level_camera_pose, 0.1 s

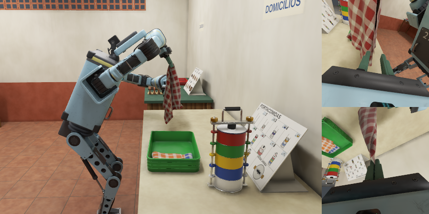R 72 156 1658, 50 85 -18, 33 0 94, 2. L 43 375 1769, -23 28 -93, -97 0 24, 30. Base. Camera 580, 0 25 97, 100 0 0
R518539665550585482533500594002 L511594692477528407403500524030 B500500500

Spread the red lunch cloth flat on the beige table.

R518539665550585482533500594000 L509595689
